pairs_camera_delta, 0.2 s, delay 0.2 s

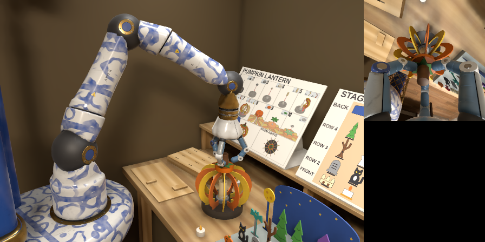R 137 130 1004, -1 95 32, 54 27 -79, 33, tips 0 -24 132, 22 11 133, -21 13 133. Base. Camera 616, 1 -95 -33

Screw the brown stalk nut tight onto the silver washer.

position x=+0 y=-1 z=+1 rotation rx=+0.7 ry=-48.9 rz=-16.7 grip=+1 thumb thumb_x=+0 thumb_y=+0 thumb_z=+0 index index_x=+0 index_y=+1 index_z=+0 middle middle_x=-1 middle_y=-1 middle_z=+0 | base forward=+0 left=+0 turn_left=+0.0
